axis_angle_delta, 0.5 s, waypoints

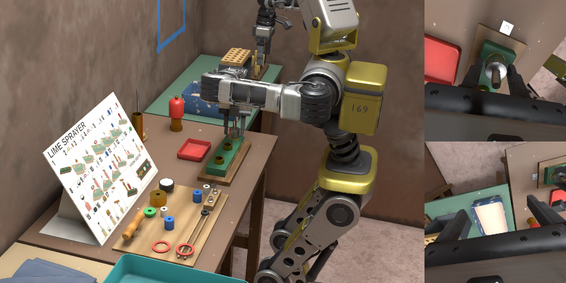R 312 -346 280, 0 0 -100, 0 100 0, 110. L 349 -116 76, 0 0 -100, -99 -16 0, 44. Base. Camera -106 1689 1021, 25 -85 -47, -95 -30 4

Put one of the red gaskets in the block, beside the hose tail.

right position: 0.0 0.0 0.0
left position: -0.1 0.3 6.1; rotation: -0.03 -0.05 1.00 1.3; gripper: 6.4
base: 0.0 0.0 0.0
